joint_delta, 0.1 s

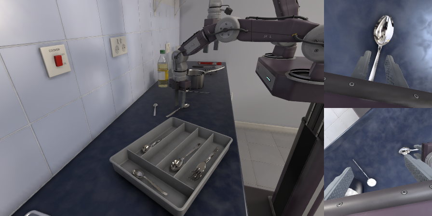R joints -8 13 102 0 65 31, 398 -143 318, 0 0 -100, 40 92 0, 110. L joints -22 76 49 0 55 83, 536 -1 40, 0 0 -100, -87 49 0, 32. Torso joints 833. Camera 366 844 441, 28 -85 -44, -96 -29 -3

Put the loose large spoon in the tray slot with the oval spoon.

L501528475500497499500
